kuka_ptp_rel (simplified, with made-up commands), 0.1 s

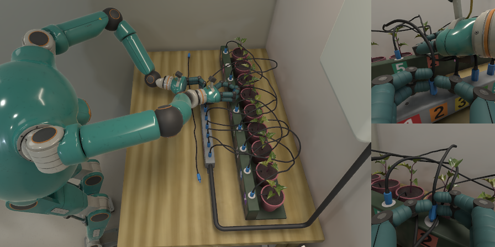R joints 115 32 -113 79 1 -68 -152, 758 -34 110, 100 3 -9, 4 -98 18, 3, tips 0 -10 128, 12 9 130, -12 10 130. L joints 98 53 -105 99 130 47 42, 649 28 69, 80 -60 -4, -60 -78 -16, 3, tips 0 10 128, 12 -9 130, -12 -11 131. Torso joints 400. Base. Camera 262 -801 1009, 21 58 -78, 94 -34 -1

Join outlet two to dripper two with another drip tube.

R: PTP_REL {A1 0.02, A2 0.32, A3 -0.06, A4 0.46, A5 -0.14, A6 -0.16, A7 0.09}
R: GRIP(0.0)
L: GRIP(0.0)
